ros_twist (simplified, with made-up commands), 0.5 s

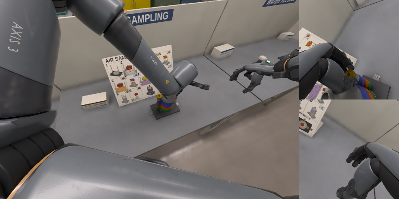R 541 -343 238, 1 0 -100, 93 37 1, 65, tips 17 6 123, 27 88 125, 6 88 125, -13 41 67. L 505 -67 171, 1 1 -100, -100 7 -1, 16, tips 19 -31 123, 25 -63 124, 6 -63 124, -13 -42 57. Base. Camera 121 14 585, 57 12 -81, 20 -98 0

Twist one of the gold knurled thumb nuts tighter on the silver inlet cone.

right_twist: {linear: {x: 0.000, y: 0.000, z: 0.000}, angular: {x: 0.00, y: 0.00, z: 0.00}}
right_gripper: {position: 0.066}
right_thumb: {thumb_x: 0.000, thumb_y: 0.000, thumb_z: 0.000}
right_index: {index_x: 0.000, index_y: 0.000, index_z: 0.000}
right_middle: {middle_x: 0.000, middle_y: 0.000, middle_z: 0.000}
right_ring: {ring_x: 0.000, ring_y: 0.000, ring_z: 0.000}
left_twist: {linear: {x: 0.001, y: 0.001, z: 0.000}, angular: {x: 0.00, y: 0.00, z: 0.58}}
left_gripper: {position: 0.021}
left_thumb: {thumb_x: -0.001, thumb_y: 0.067, thumb_z: 0.027}
left_index: {index_x: 0.002, index_y: -0.038, index_z: 0.013}
left_middle: {middle_x: 0.000, middle_y: -0.039, middle_z: 0.017}
left_ring: {ring_x: 0.000, ring_y: 0.000, ring_z: 0.000}
cmd_vel: {linear: {x: 0.000, y: 0.000}, angular: {z: 0.000}}
